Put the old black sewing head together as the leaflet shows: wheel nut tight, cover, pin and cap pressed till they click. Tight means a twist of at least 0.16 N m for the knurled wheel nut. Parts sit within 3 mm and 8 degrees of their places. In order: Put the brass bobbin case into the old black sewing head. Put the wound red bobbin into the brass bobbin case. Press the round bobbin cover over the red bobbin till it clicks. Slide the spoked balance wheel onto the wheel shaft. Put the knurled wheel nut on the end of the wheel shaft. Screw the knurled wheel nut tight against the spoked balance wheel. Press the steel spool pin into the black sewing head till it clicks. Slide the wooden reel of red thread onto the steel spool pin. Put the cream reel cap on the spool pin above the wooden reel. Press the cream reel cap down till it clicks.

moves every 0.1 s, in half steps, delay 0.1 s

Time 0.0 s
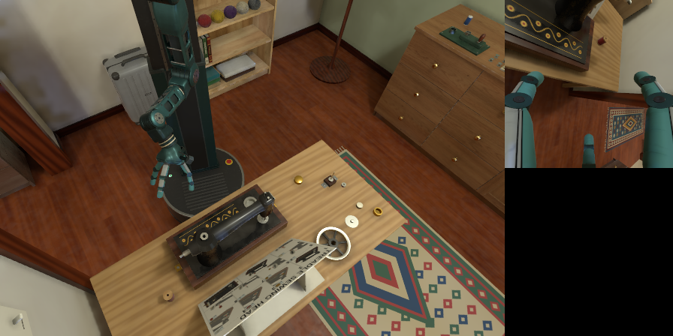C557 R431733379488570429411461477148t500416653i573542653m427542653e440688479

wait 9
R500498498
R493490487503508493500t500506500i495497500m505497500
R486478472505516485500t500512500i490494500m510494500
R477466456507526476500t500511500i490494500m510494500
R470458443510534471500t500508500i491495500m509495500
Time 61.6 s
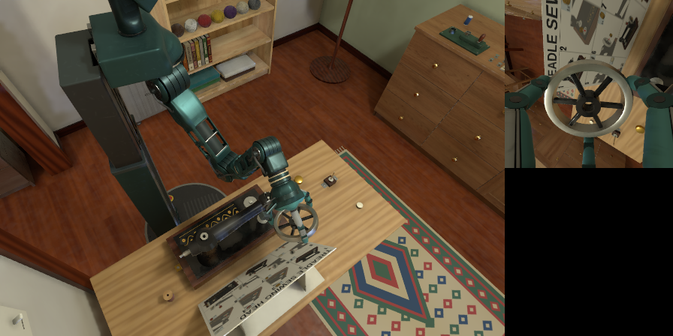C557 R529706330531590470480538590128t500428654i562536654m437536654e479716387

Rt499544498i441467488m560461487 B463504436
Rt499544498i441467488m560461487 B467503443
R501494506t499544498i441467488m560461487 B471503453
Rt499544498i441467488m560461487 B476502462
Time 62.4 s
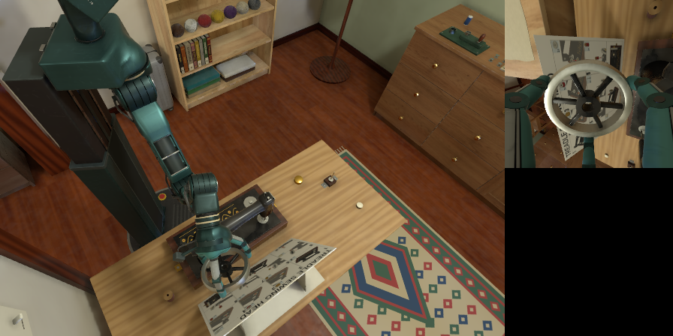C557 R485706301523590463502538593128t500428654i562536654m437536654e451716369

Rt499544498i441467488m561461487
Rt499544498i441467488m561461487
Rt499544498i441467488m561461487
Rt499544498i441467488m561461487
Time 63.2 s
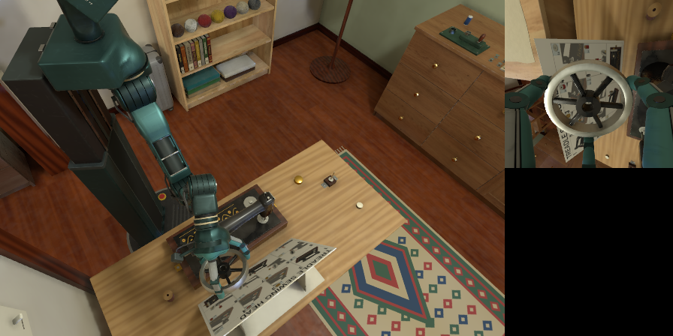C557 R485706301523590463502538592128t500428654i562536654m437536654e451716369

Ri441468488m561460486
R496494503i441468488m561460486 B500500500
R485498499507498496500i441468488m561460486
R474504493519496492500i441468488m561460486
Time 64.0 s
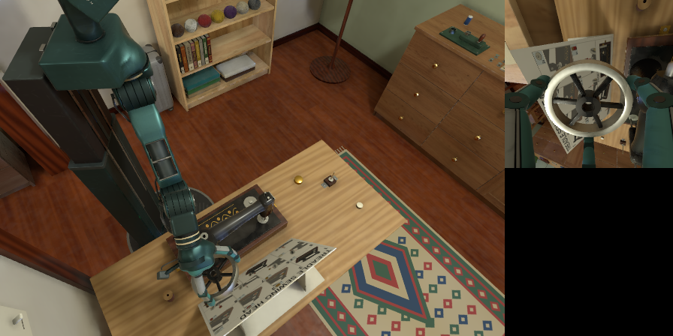C557 R476711297536593491500510600128t500428654i562536654m437536654e440712358

R433524483550488467500i442468488m561460486
R436524489550488463500i442468488m561460486
R438526494547490460500i442468488m560460486
R439526500544490456500i442468488m560460486
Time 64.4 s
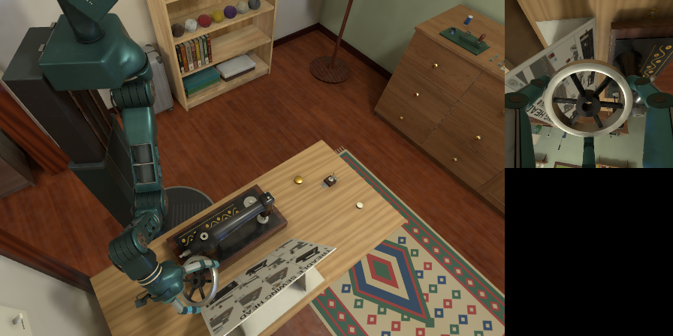C557 R463717295558577526489475596128t500427654i562536654m438536654e423708350

R441530510542490455500i442467488m560460486
R442530516539492453500i442467488m560460486
R444530526539492451500i442467488m560460486
R448530533537494450500i442467488m560460486
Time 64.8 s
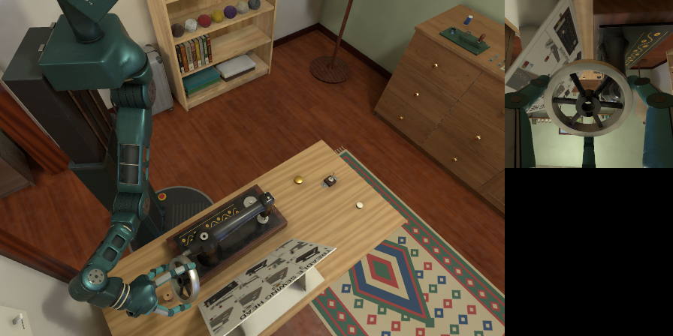C557 R452724299576543549471454584128t500427654i562536654m438536654e410707349

R454528542531494453500i442467488m560460486
R461524547526496460500m560460486
R470518545522496467500m560460486
R478514541517498474500m560460486
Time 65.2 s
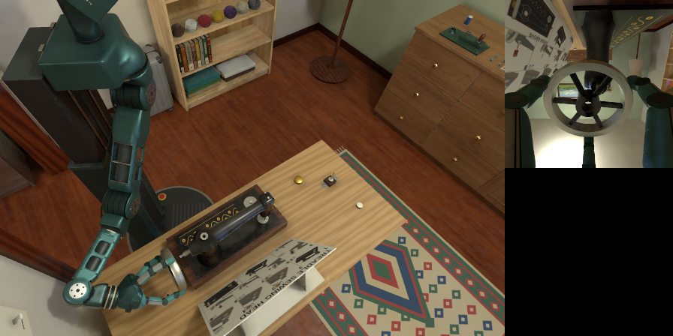C557 R444729308582508557454450573128t500427654i562536654m438536654e403709352

R489506525509498486500m560460486
R494500511m560460486
Rm560460486
Rm560460486
Rm560460486
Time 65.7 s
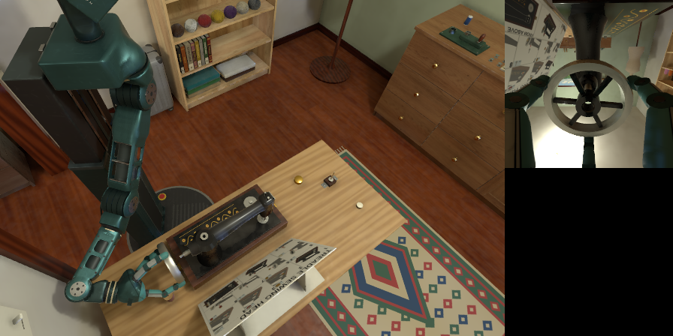C557 R442730311582500558450450571128t500427654i562536654m438536654e403710353

Rm560460486
Rm560460486
R498494502m560460486
Rt499545498m560460486
R498494502t499545498m560460486
Rt499545498i443467489m560460486
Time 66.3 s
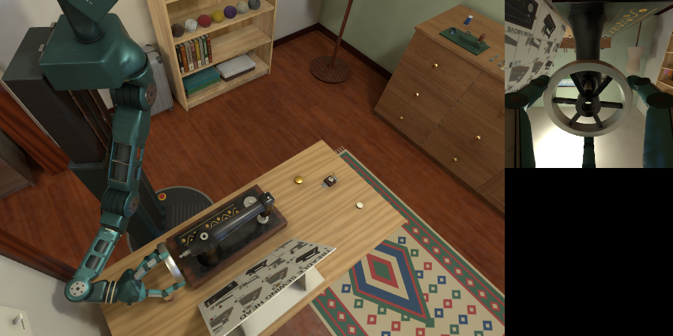C557 R442729311582500558450450571128t500427654i562536654m438536654e403710353

Rt499545498m560460486
Rm560460486
Rm560460486
Rm560459486
Rm560459486
Ri443466489m560459486
R503496504500502498500m559459486
R514498509m559459486
R522498516502502498500i443466489m559459486
R524498519i443466489m559459486
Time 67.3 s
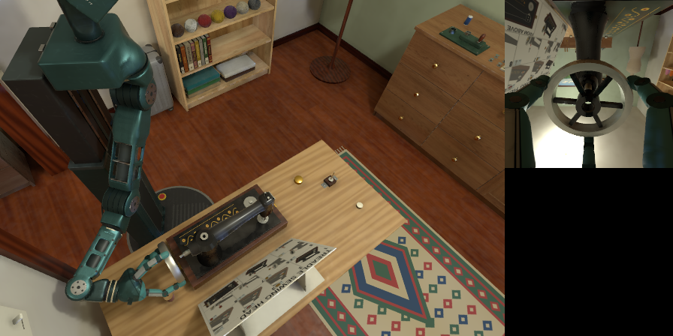C557 R444730312582500557451450571128t500427654i562536654m438536654e404713356

R522496518i443466489m559459486
R520496516i443466489m559459486
R515496513t499545497i443466489m559459486
R508496509t499545497i443466489m559459486
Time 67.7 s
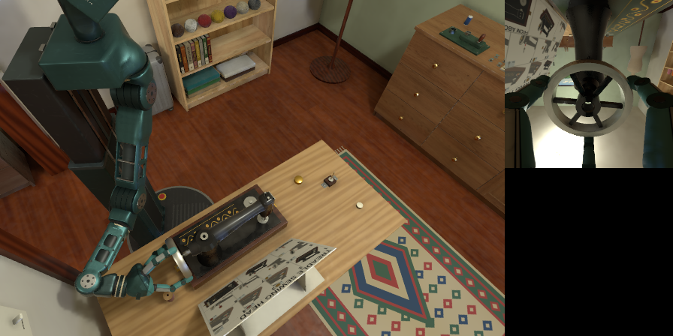C557 R448730315582499557451450571128t500427654i562536654m438536654e407717360

Ri443466489m559459486
R500496500i443466489m559459486
Ri443466489m559459486
R503496504i443466489m559459486
R510496508i444466489m559459486
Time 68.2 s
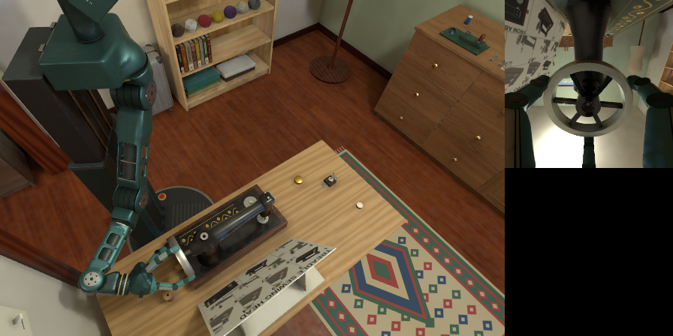C557 R449730316582499557451450571128t500427653i562536654m438536654e407717360

R515496513i444466489m559459486
R517496515i444466489m559459486
R515496513i444466489m559459486
Ri444466489m559459486
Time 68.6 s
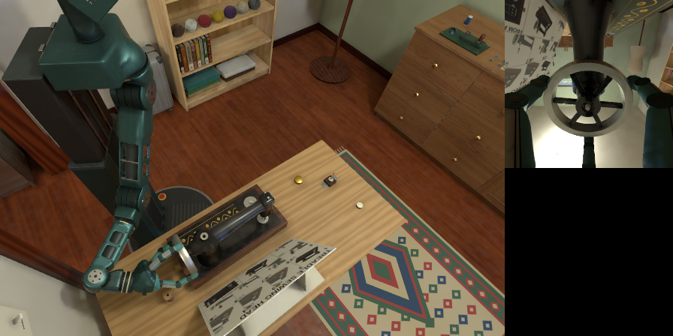C557 R452730318582499557451450571128t500427653i562536654m438536654e409719363

Ri444466489m559459486
Ri444466489m559459486
Rt499546497i444466489m559459486
R500496502t499546497i444466489m559459486
Rt499546497i444466489m559459486
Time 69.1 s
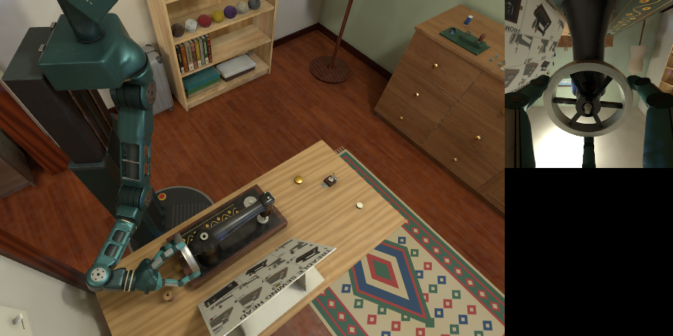C557 R453730318582499557451450571128t500427654i562536654m438536654e409719363

R503496504t499546497i444466489m559459486
R505496505t499546497i444466489m559459486
Rt499546497i444465489m559459486
Rt499546497i444465489m559458486
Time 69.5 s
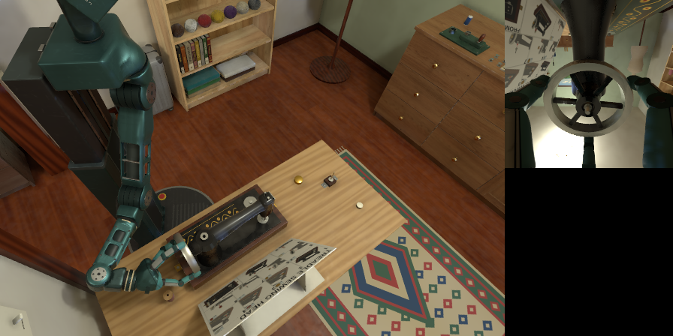C557 R453730319582499557451450571128t500427654i562536654m438536654e409720364

Ri444465489m559458486
Ri444465489m559458486
R505500505t499539499i452470494m553466492
Rt500517502i479487502m522484502
Rt500499500i500500501m500500501
R503498505500500500500t500499500i501500500m499500500
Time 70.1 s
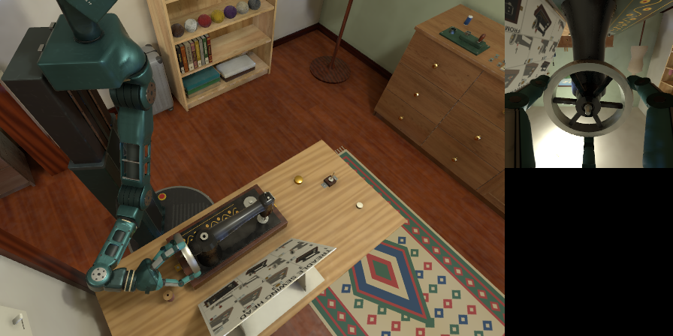C557 R453730319582499557451450571129t500426653i563536653m437536654e409720364

Rt500499500i501501500m499501500
Rt500500501i501501500m498501500
Rt500497500i503502500m496502500
Rt500493500i507504500m493504500
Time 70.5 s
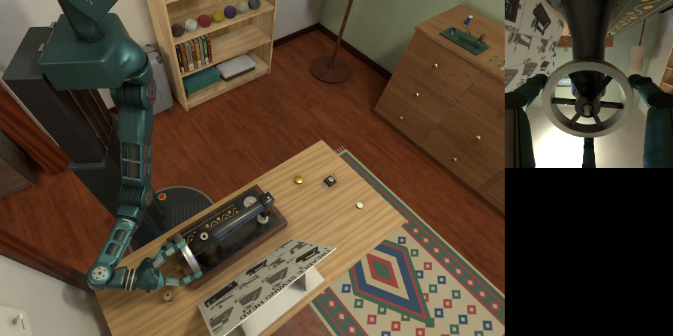C557 R454730319582499557451450571135t500423653i565538653m435538654e409720364

Rt500494499i505503499m495503499
Rt500498499
hold
R488500490t500501500
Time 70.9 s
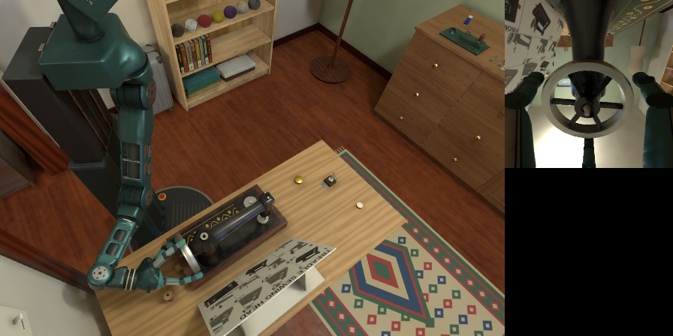C557 R454730319582499557451450571148t500417652i571541653m429541653e409720364

R472498481
R460490475496502501500
R458478476495506503500
R464454485484508503500
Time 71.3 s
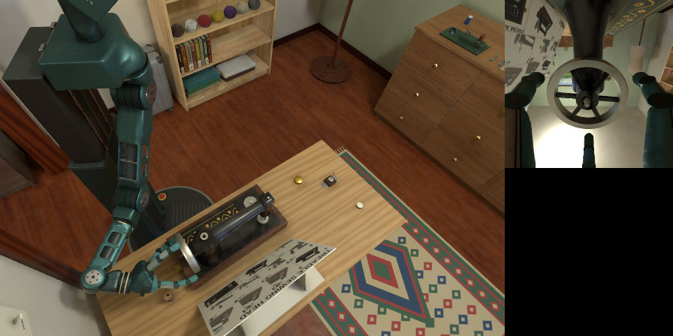C557 R448729315583500556452451572148t500418652i571541652m429541653e406716360

R474430501476506503500
R488416523466502503500
R502412538457498501500
R522420557451490498500
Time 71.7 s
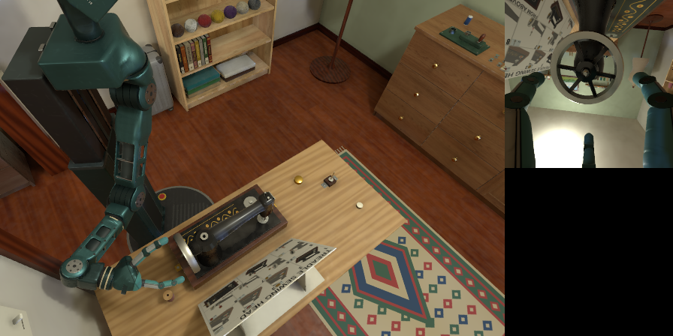C557 R443714317585513551456465582148t500418652i571541652m429541653e404719363

R542432573446482495500
R558452584446474495500
R570470590448468494500
R577486588453464498500
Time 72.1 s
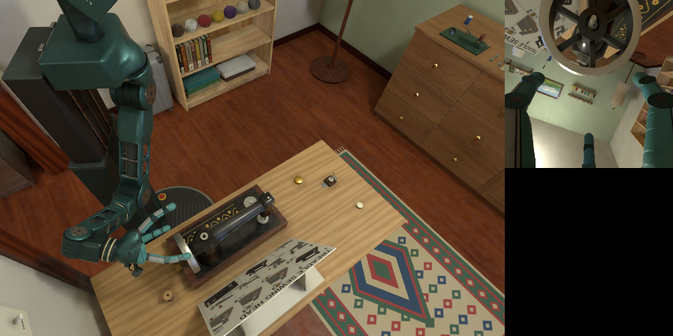C557 R452702332578532553444498583148t500418652i571541652m429541653e410723368

R579498588459462498500
R581508585465460501500
R582514583472460504500
R584518581475462509500
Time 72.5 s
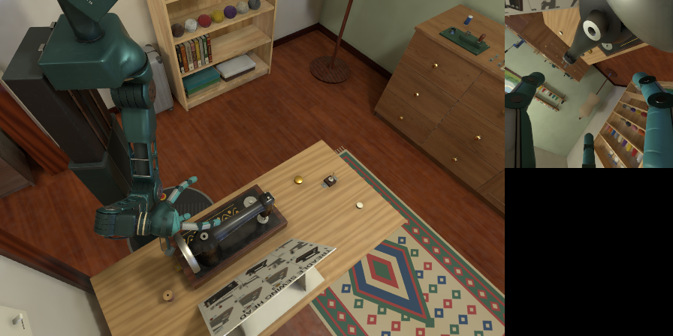C557 R468703350562549561424520562148t500418652i571541652m429541653e420725372

R586522578476466511500
R585524576476470511500
R585528576478472513500
R585532576477476515500
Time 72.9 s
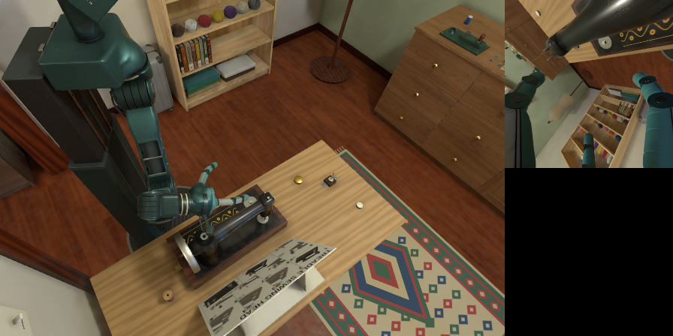C557 R485708367542565564410521537148t500418652i571541652m429541653e433726376

R585534574477480517500
R586536572477486519500
R586540570477490519500
R586542570475496517500
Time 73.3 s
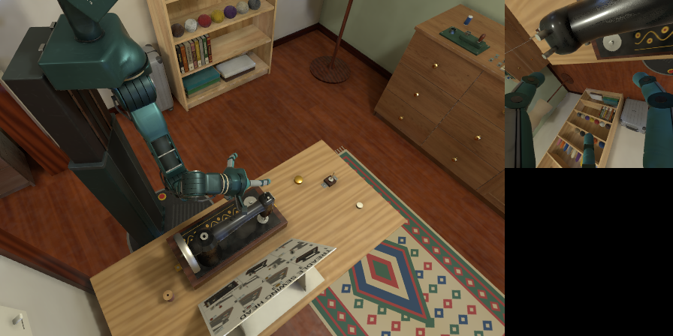C557 R503716382523579557403513521148t500418652i571541652m429541653e447725384

R585544568475500517500
R585550564474504513500
R584554560473508508500
R583560556472510502500
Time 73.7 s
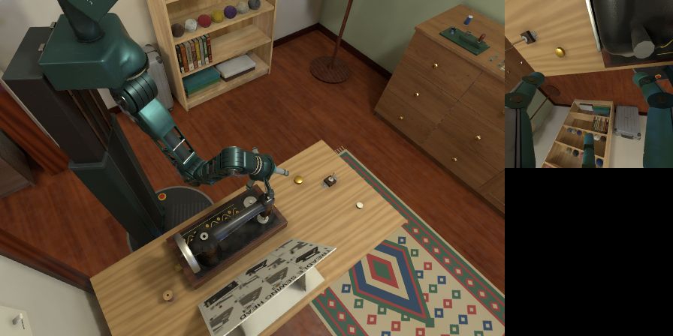C557 R520726395513590542402506519148t500418652i571541652m429541653e457725396

R581564555473512497500
R578570551474512495500
R577576545476514493500
R574582540476514491500
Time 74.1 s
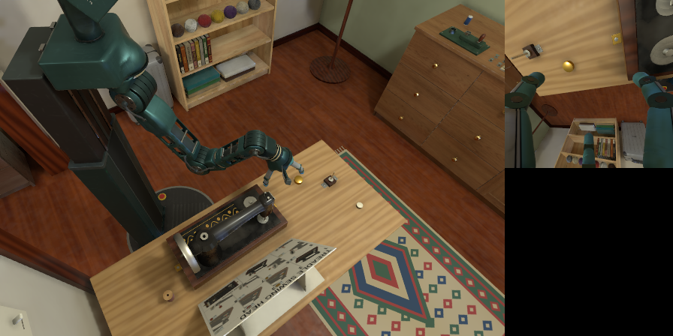C557 R537740406516596523404510525148t500418652i571541652m429541653e458726407

R568586535477512488500
R559584529481508488500
R549578521483506489500
R540568514488506492500
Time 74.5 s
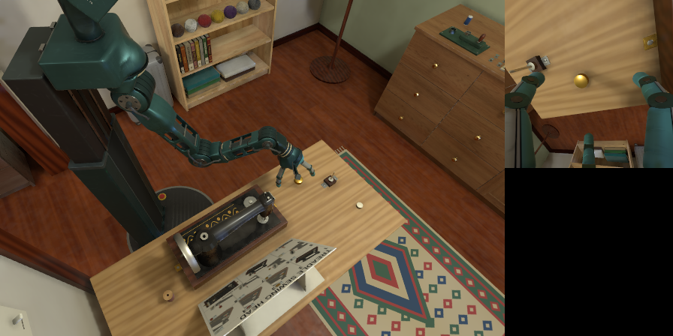C557 R550757413523597507406521529148t500418652i571541652m429541653e458726414

R533558510491504494500
R519536504495502495500
R506514501
R500502498500500498500
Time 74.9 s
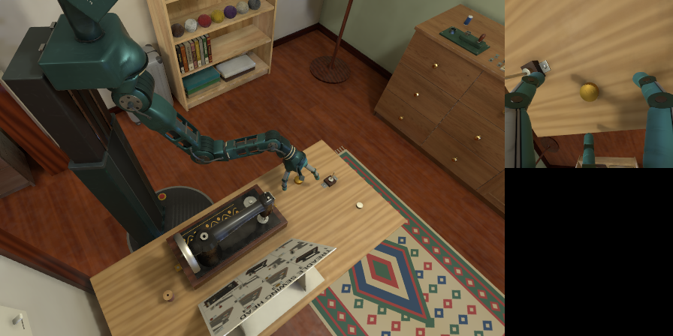C557 R556767415527596501408525529148t500418652i571541652m429541653e459725416

hold
hold
hold
R502502498
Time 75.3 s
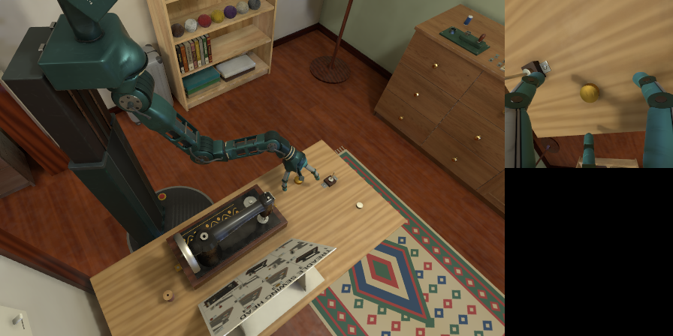C557 R556767415527596501408526529148t500418652i571541652m429541653e459725416

hold
R502500498
hold
hold
